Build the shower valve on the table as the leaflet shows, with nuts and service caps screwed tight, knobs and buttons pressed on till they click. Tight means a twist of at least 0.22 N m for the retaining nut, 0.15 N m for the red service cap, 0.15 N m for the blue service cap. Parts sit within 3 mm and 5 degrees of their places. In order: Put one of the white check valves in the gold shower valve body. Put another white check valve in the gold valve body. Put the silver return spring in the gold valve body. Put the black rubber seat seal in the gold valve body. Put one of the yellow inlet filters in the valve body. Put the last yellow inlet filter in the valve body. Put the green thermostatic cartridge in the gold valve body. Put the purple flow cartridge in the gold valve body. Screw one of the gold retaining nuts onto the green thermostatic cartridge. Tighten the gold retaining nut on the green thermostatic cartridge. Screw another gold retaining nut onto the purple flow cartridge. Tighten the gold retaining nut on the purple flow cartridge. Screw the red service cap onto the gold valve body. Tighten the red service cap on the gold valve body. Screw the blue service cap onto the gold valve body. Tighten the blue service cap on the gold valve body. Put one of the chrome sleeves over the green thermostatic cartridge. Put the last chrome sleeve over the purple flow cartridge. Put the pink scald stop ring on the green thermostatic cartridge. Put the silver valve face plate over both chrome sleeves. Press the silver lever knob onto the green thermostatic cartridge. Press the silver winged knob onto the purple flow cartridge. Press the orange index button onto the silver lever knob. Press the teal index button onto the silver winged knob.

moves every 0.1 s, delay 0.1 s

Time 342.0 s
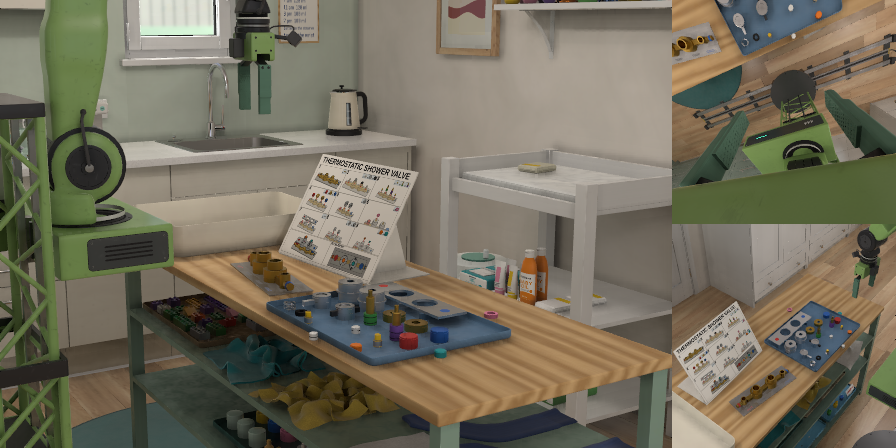C512 R461544732500600500541500409104e394391702

hold
B500498501
B500493505
B500485511
B500477517
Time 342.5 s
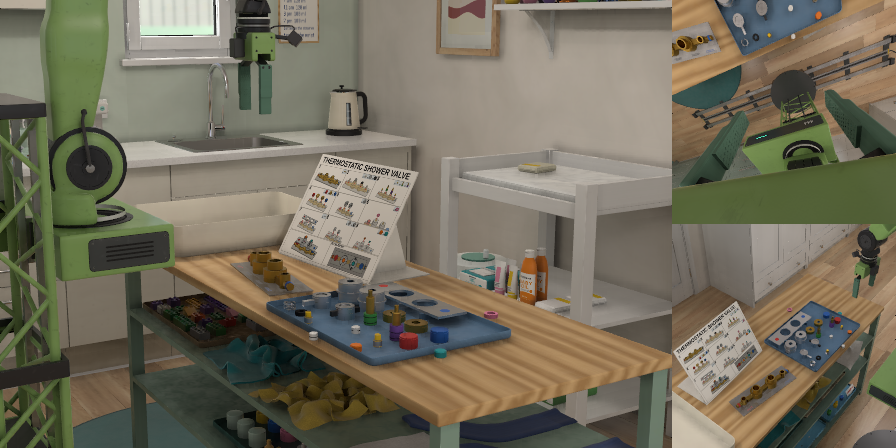C512 R461544731500600500543500410104e395391700

B499470522
B498464527
B498458532
B497452536
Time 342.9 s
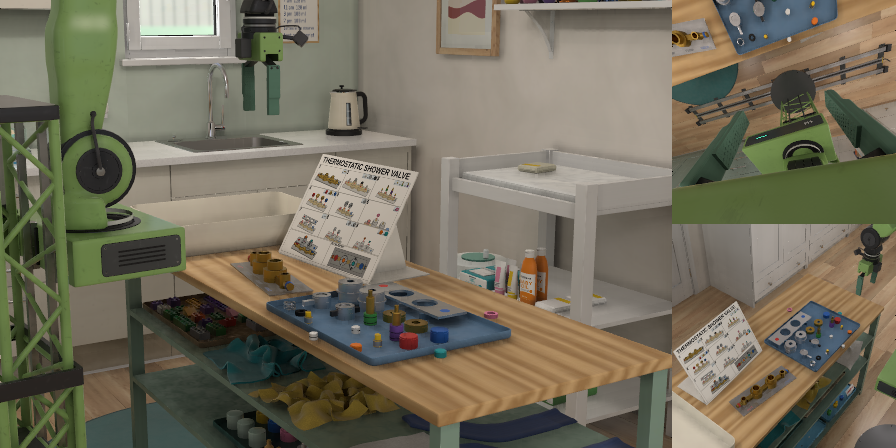C512 R465544725500600499550500413104e402391689

B495447540
B493443543
B490441546
B488439548
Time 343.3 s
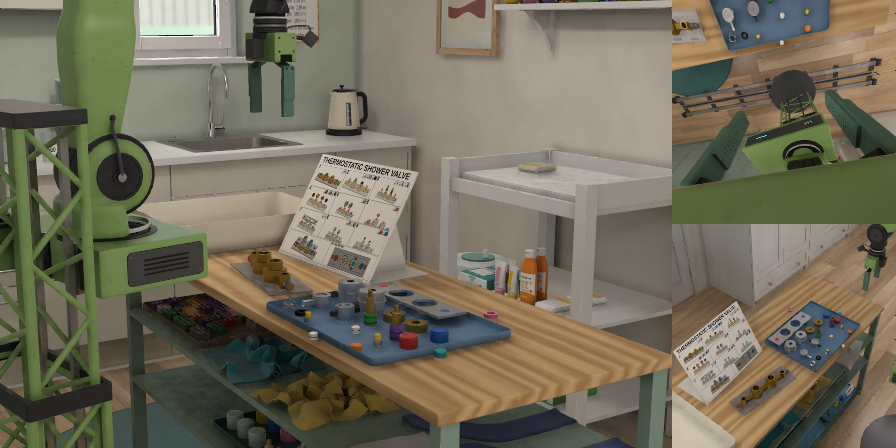C512 R471544714500600499561500420104e412391670

B486438549
B483438550
B481439551
B479441551
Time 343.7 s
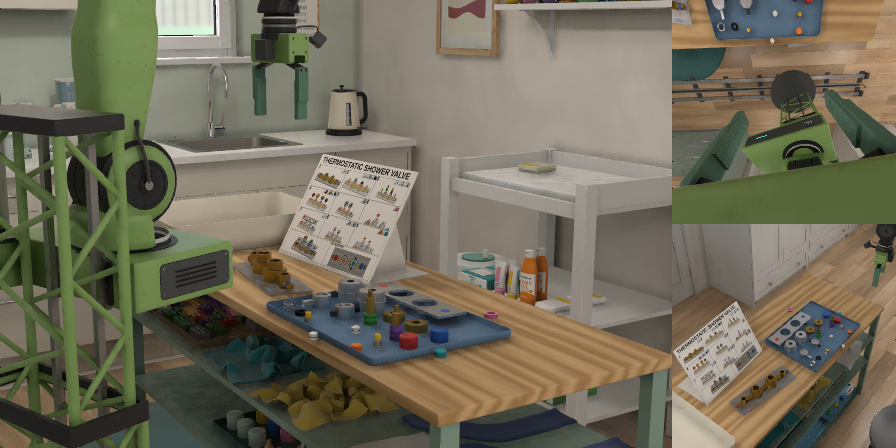C512 R476544701500600499572500430104e424391649

B477444549
B477448547
B477452546
B476456543
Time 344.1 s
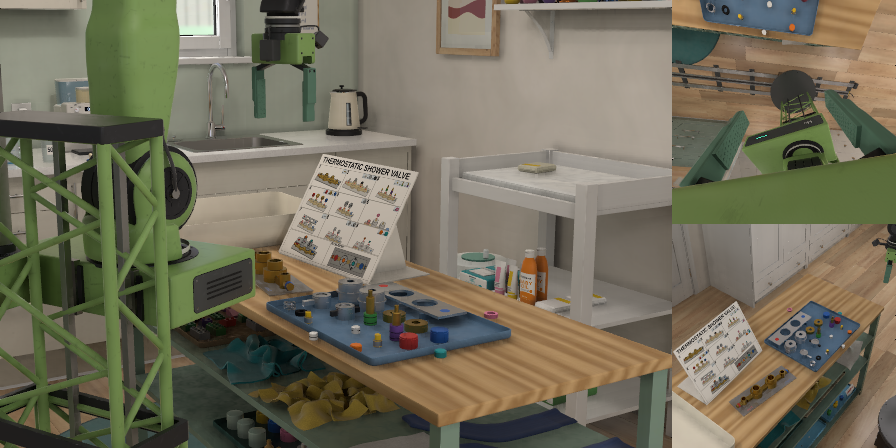C512 R478544689500600499581500442104e434391630

B477461540
B479466536
B481471532
B483476527
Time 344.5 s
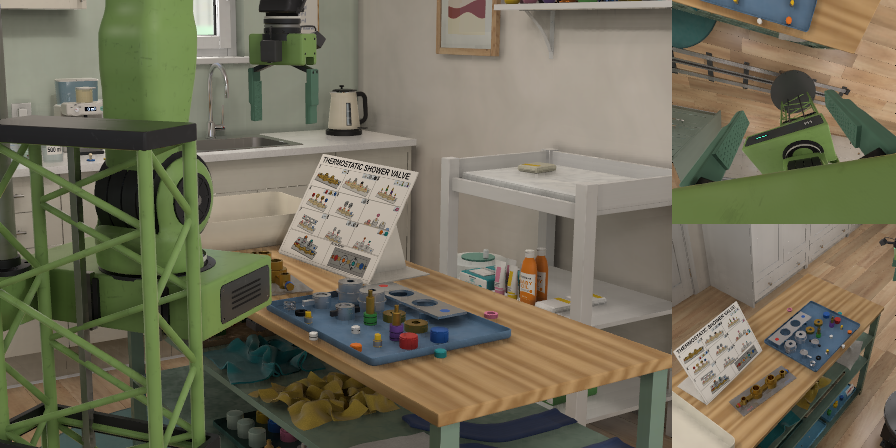C512 R478544680500600499587500451104e441391616

B486481522
B489486516
B493491511
B497495506
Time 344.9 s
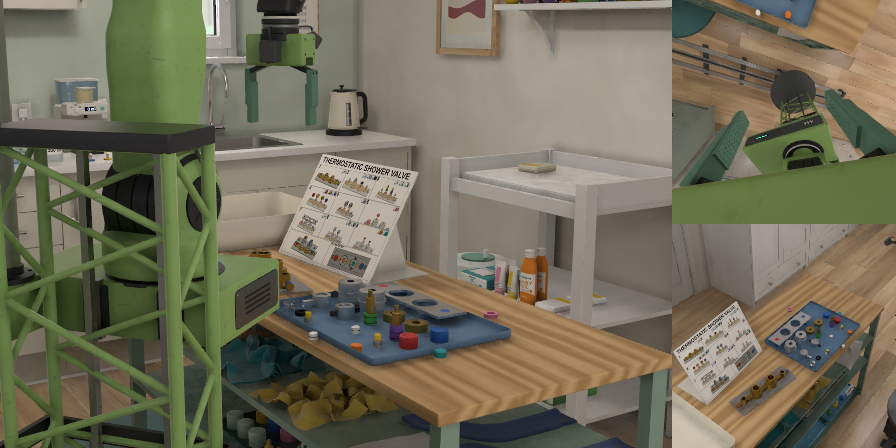C512 R477544675500600500590500456104e444391610

hold
hold
hold
hold
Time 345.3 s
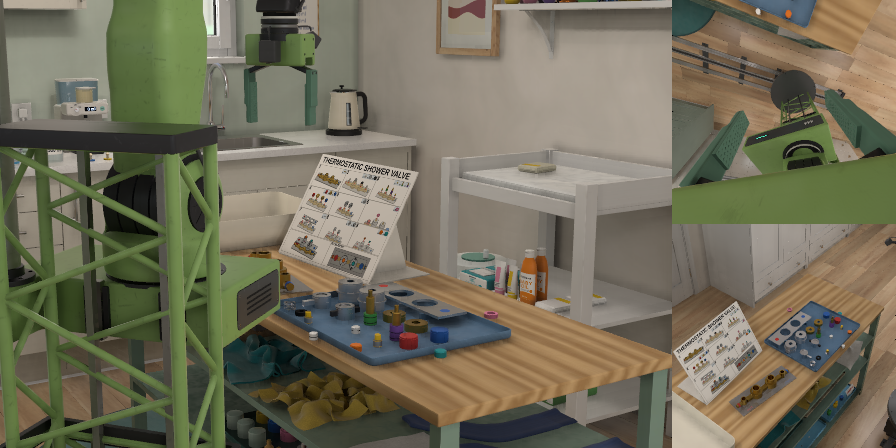C512 R477544675500600499590500456104e444391609

R500501500
R500505500e500505500
R500512500e500513499
R500520500e500519501
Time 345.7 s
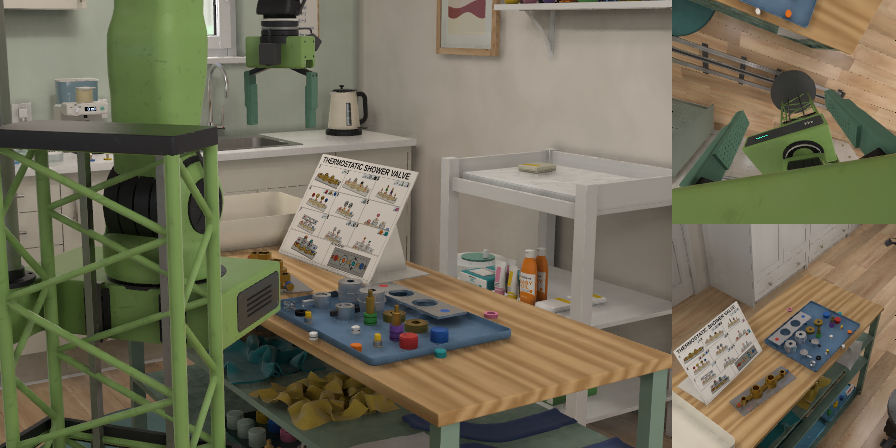C512 R477547675500600499590500456104e444394610

R500525500e502521504
R500526500e503521505
R500522500e501520502
R500518500e499520498
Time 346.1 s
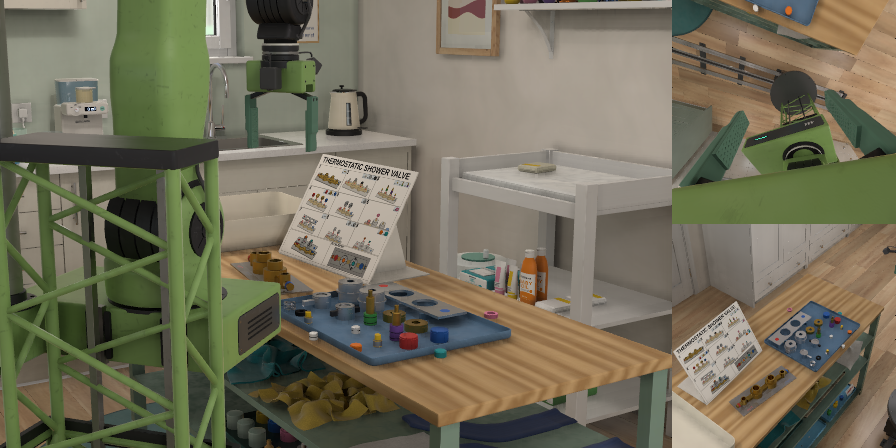C512 R477557675500600499590500456104e445403611

R500520500e500521499
R500521500e500521499
R500517500e498521496
R500510500e496517493
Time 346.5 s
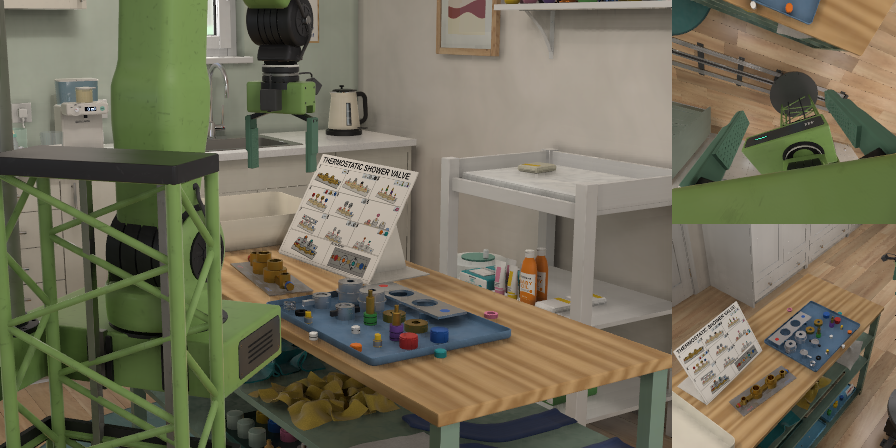C512 R477565675500600499590500456104e445412611

hold
hold
hold
hold
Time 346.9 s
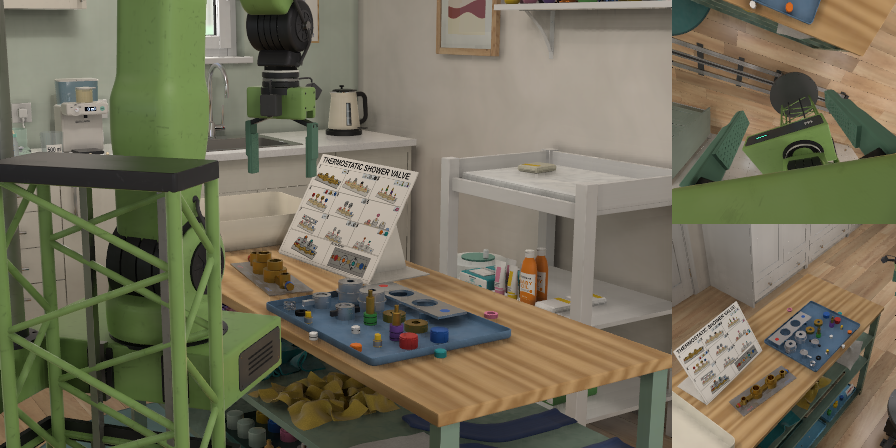C512 R477566675500600500590500456104e444414609

hold
R504509508
R509519516500500500496
R514531525
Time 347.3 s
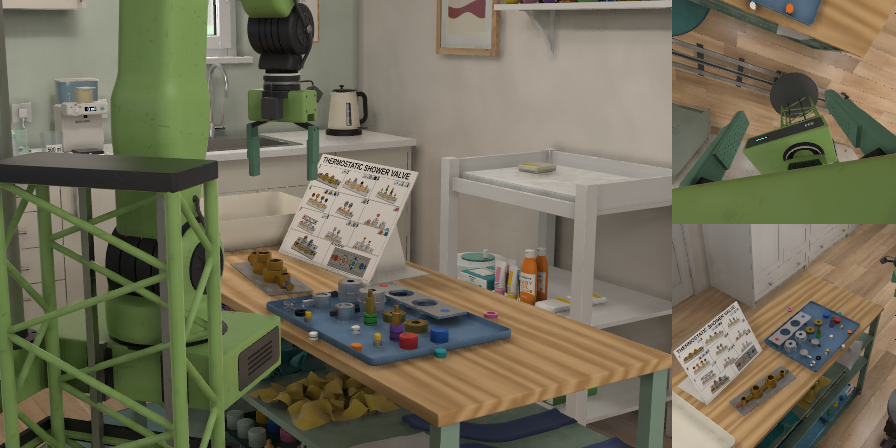C512 R479570678500600499590500456102e448414617

R516537527501500500460
R517541530501500500460
R518541531500501500464
R517540531500501499460
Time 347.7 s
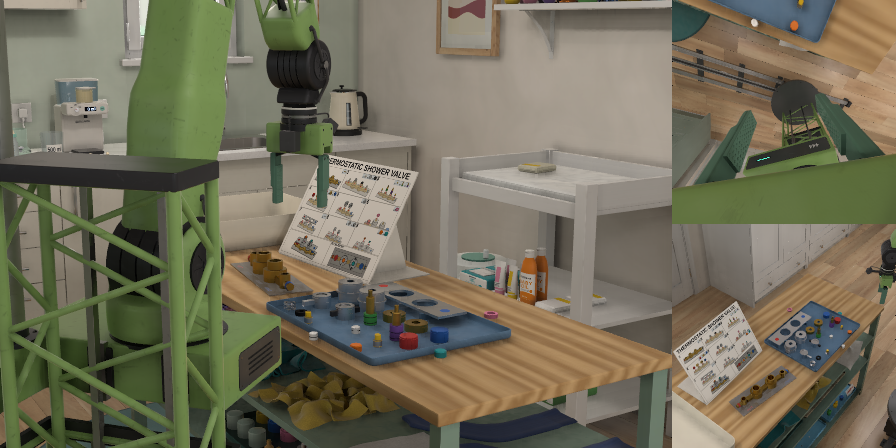C512 R486587691499600499589500455066e462421644

R518540531501500499462
R518541532
R519543533
R519544533
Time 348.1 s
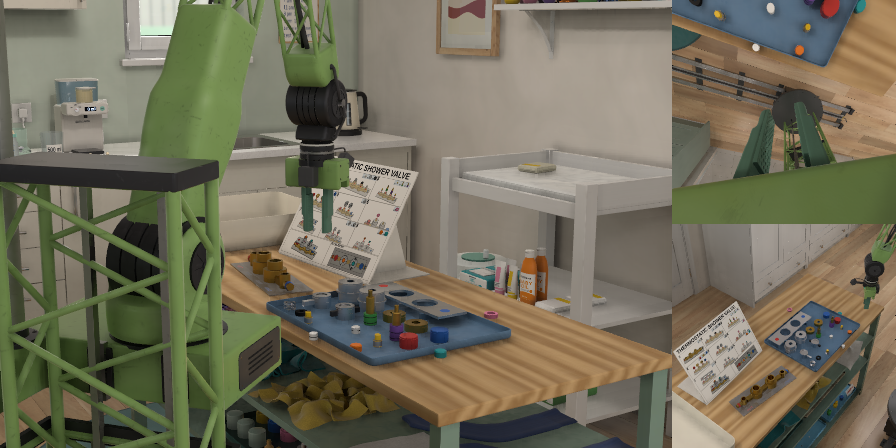C512 R494605705500600500590500455028e476433671

R520544534
R520545535500501500500
R520546535
R519546534
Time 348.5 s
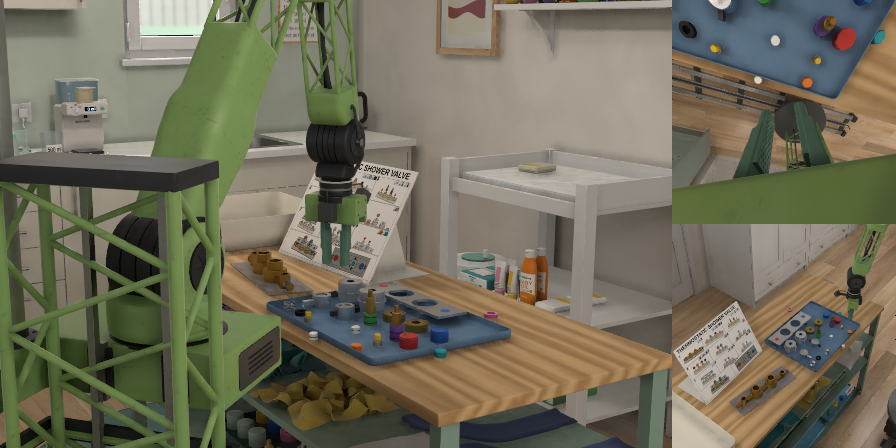C512 R502625720500600499589500455028e489450694

R518545532
R516544528
R512540521
R508533514
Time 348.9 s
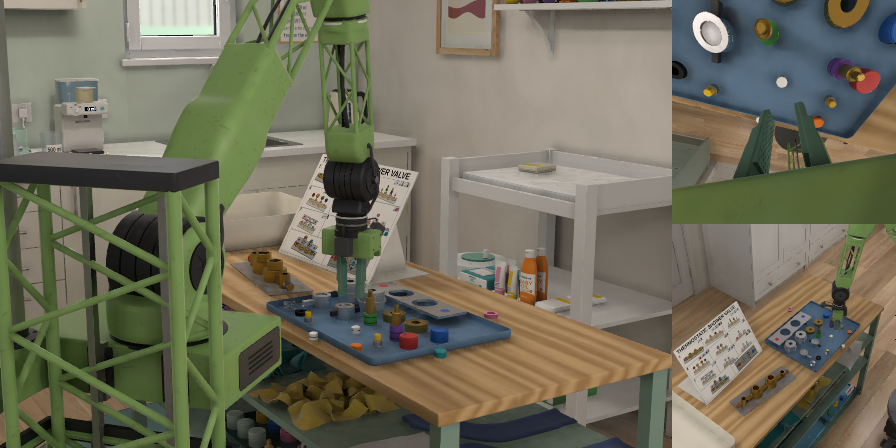C512 R509644732500600499589500455028e498467711

R504524507
R502516503
R500508500
hold
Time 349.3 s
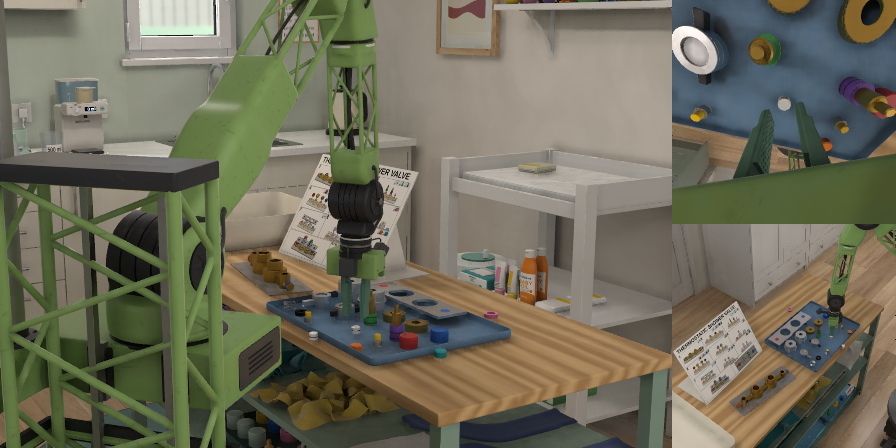C512 R510652733500600499589500455028e501474717

R500500500
hold
R500502500
R501508500
R501513501
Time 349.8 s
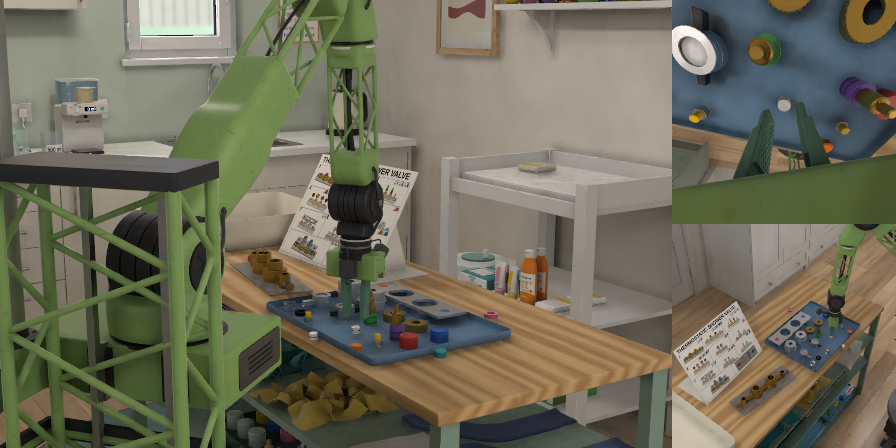C512 R510652733500600500589500455028e502476718

R501514501
R500511500
R500508500
R500506500
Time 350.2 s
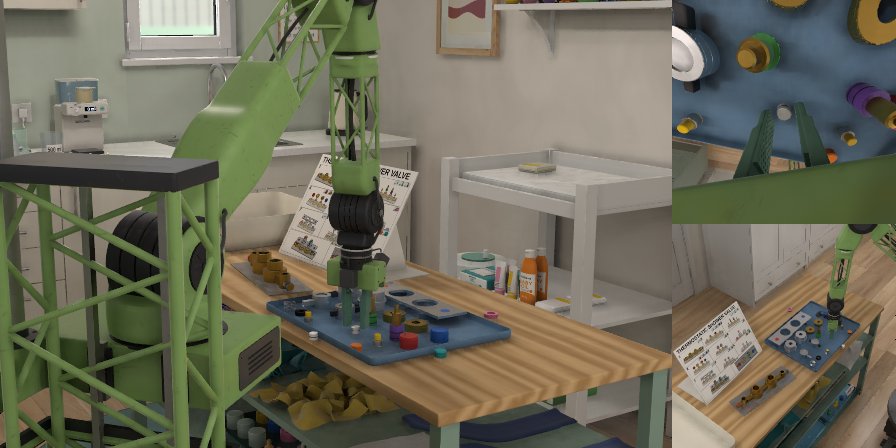C512 R510658734500600500589500455028e503480721

hold
hold
R500500500501501500481
hold
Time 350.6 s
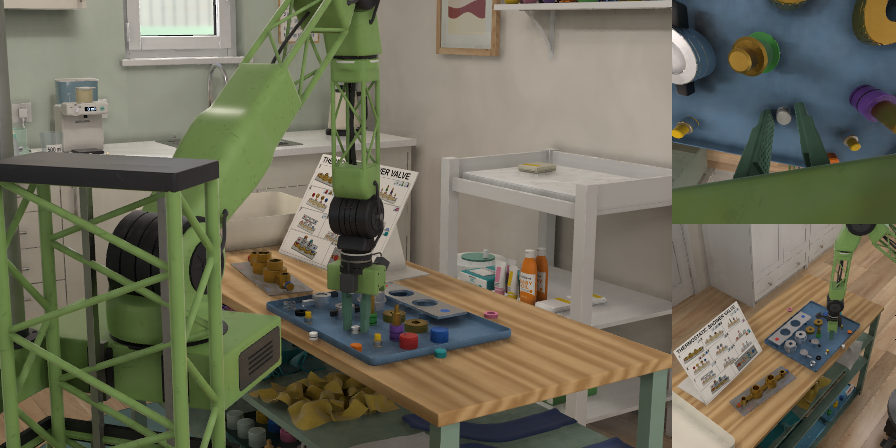C512 R510659734500600500589500455028e504481721

R500500500500500500500
hold
hold
hold
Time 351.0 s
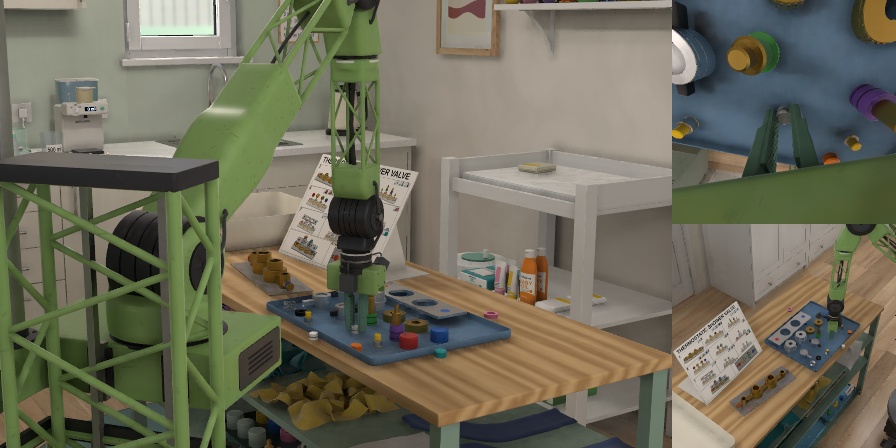C512 R510659734500600500589500454016e504481721

hold
hold
R499487501
R497474506500499500500
R490469522500497500500
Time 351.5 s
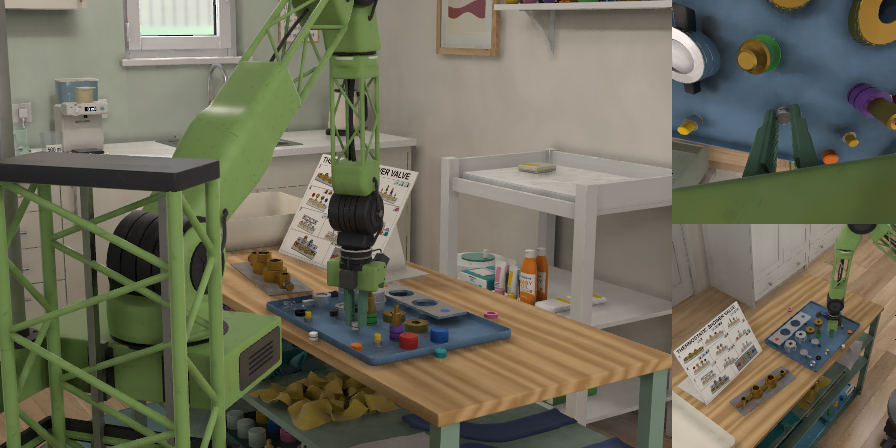C512 R510653735500600500589500455016e501476718

R483473540500496500500
R477480551500496500500
R475487555500496500500
R475494558500495500500
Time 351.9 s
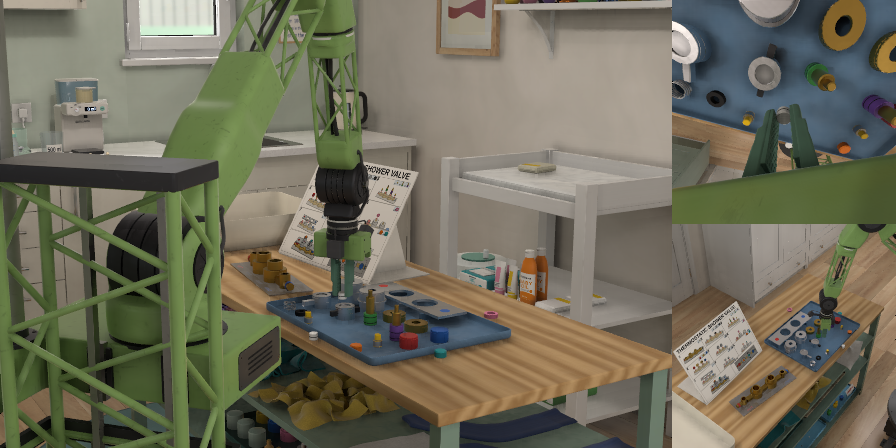C512 R501644755500600500592500460016e487471720

R474496558500495500500
R474495557501495500500
R475496558501495500500
R475496558500494500500
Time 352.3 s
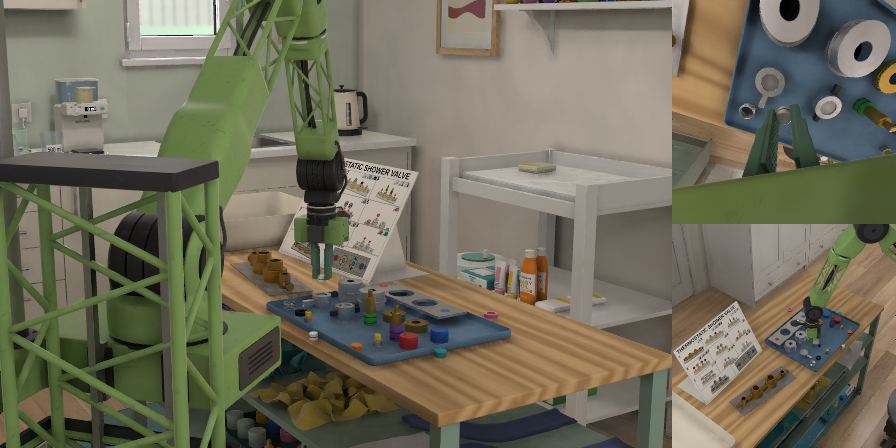C512 R489642780501600500594499467016e475476729

R474496558500494501500
R474496557501495501500
R475496557501495500500
R474496557501494500500
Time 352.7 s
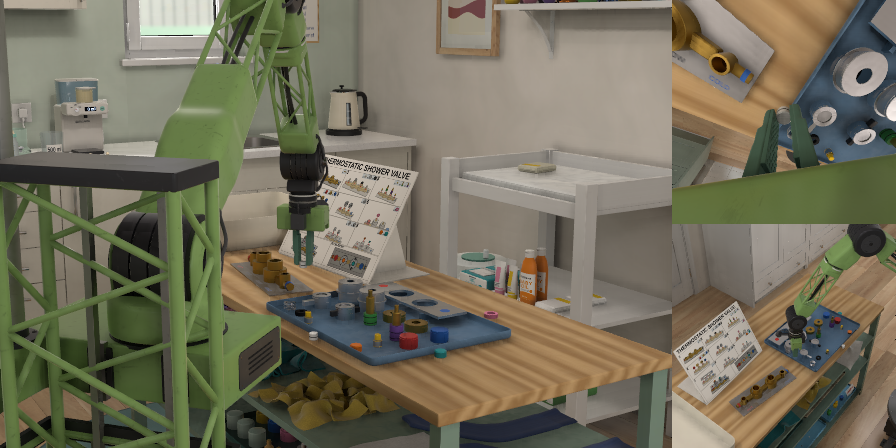C512 R478640805500600499597500475016e465484737

R475496557501494500500
R475496558501494500500
R474496558501495500500
R475496558501495500500
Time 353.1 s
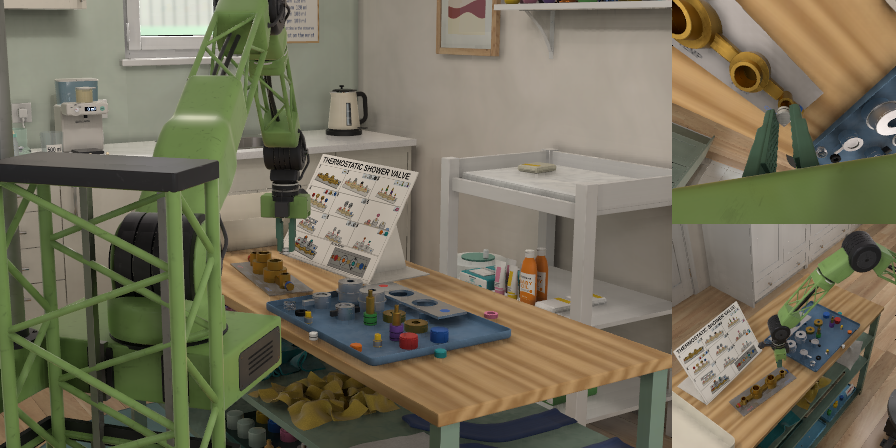C512 R467638829500600500599500484016e457495746

R475496557501495500500
R475497557501495500500
R475498558500495500500
R475502557500495500500
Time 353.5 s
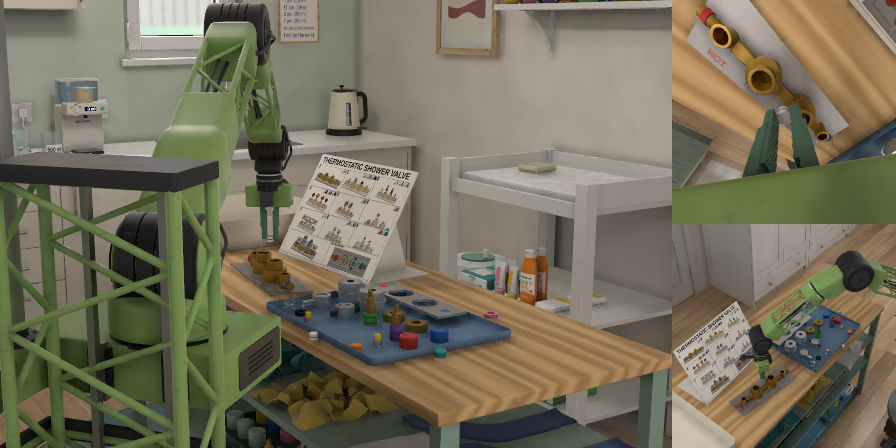C512 R455636854500600499600500491016e449513756

R477507553501496500500
R481515543501497500500
R487521531501497500500
R494523517
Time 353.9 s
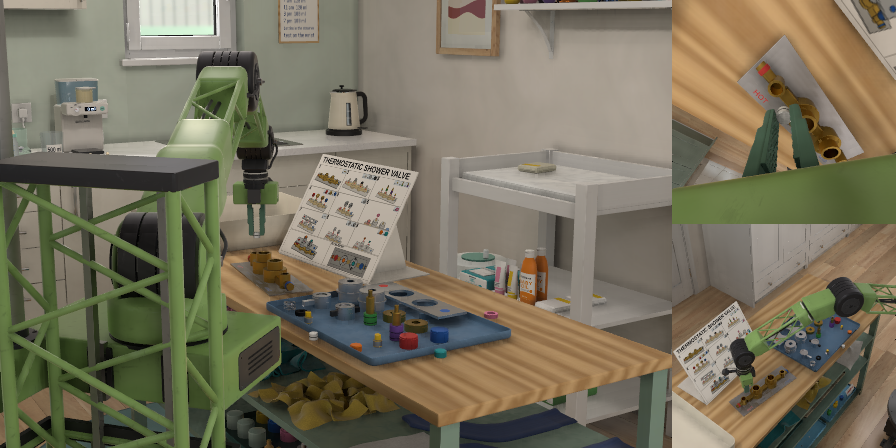C512 R447642873500600499600500497016e444536766

R498519506
R500510501
hold
hold
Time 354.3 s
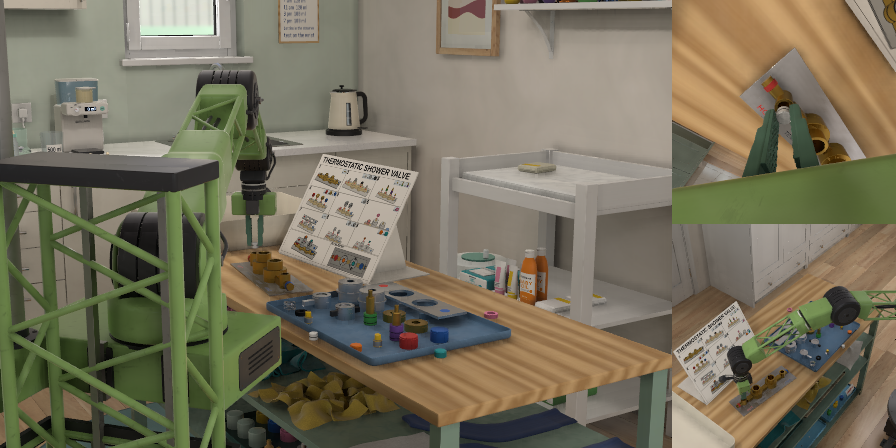C512 R446647874500600500600500497016e444541767

hold
R501504500
R501507500
R501508500
R500505500
